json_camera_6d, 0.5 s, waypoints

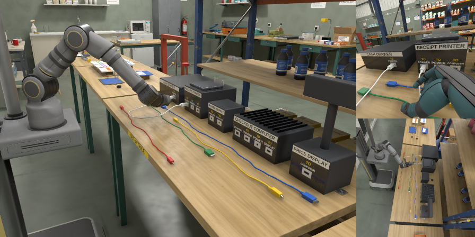R -83 -63 1267, -33 31 89, 90 -18 40, 22, tips 13 15 104, 13 64 105, 5 36 62. Base. Camera 444, 0 -94 -35
{"arm": {"position": [-0.083, -0.063, 1.267], "rotation": [-0.287, -0.933, 0.218, 0.900, -0.184, 0.396], "gripper": 0.022, "thumb": [0.013, 0.015, 0.104], "index": [0.013, 0.064, 0.105], "middle": [0.005, 0.036, 0.062]}, "base": [0.000, 0.000, 0.000]}

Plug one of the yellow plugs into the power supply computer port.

{"arm": {"position": [-0.086, -0.061, 1.265], "rotation": [-0.255, -0.947, 0.194, 0.914, -0.170, 0.369], "gripper": 0.022, "thumb": [0.012, 0.015, 0.104], "index": [0.013, 0.064, 0.105], "middle": [0.005, 0.036, 0.062]}, "base": [0.000, 0.000, 0.000]}
